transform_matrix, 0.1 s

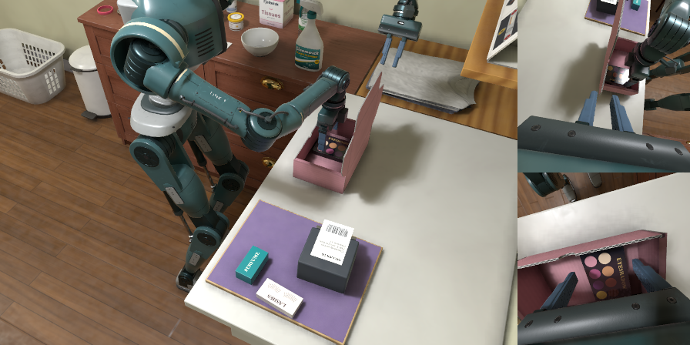R 470 16 56, 0 0 -100, 20 98 0, 97. L 605 152 255, -12 -58 -80, -98 20 0, 24. Base. Camera 560 -1064 1027, -19 66 -73, 96 27 -1
right matrix: -0.980 0.199 -0.003 0.470 0.199 0.980 -0.004 0.016 0.002 -0.004 -1.000 0.056; gripper: 0.097
left matrix: -0.154 -0.981 -0.119 0.605 -0.789 0.195 -0.582 0.152 0.594 0.004 -0.804 0.255; gripper: 0.024
base: 0.000 0.000 0.000

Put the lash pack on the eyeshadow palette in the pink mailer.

right matrix: -0.961 0.276 -0.003 0.469 0.276 0.961 -0.003 0.003 0.002 -0.004 -1.000 0.099
left matrix: -0.154 -0.981 -0.119 0.605 -0.789 0.195 -0.582 0.153 0.594 0.004 -0.804 0.255
